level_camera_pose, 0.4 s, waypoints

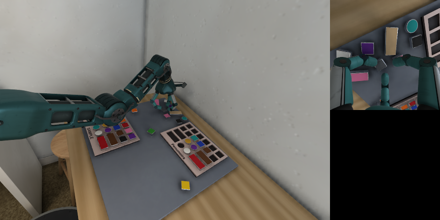R 59 445 638, 12 98 -15, -36 -9 -93, 39, tips 0 -28 136, 24 14 136, -24 14 136. Base. Camera 476, 7 58 81, 99 -12 0
R515611410512598485464491407039t500500500i500500500m500500500 B500500500

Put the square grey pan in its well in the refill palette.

R515614410512598485464491407040
